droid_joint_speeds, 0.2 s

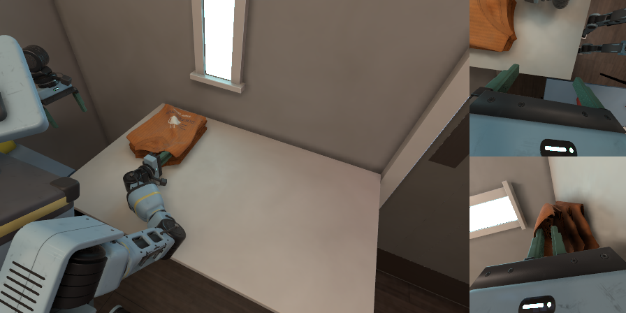R joints 65 8 -69 78 -46 -67 1, 654 -38 80, 99 -11 -7, -7 1 -100, 16. L joints 120 51 -73 101 108 -100 -42, 482 236 311, -3 -24 -97, -99 12 0, 108. Torso joints 424. Base. Camera -14 -581 887, 68 23 -70, 37 -93 5

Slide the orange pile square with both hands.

[-0.08, 0.07, -0.01, 0.19, -0.03, -0.09, -0.06, 0.86, 0.00, 0.00, 0.00, 0.00, 0.00, 0.00, 0.00, 0.02, 0.000, 0.000, 0.000, 0.00]
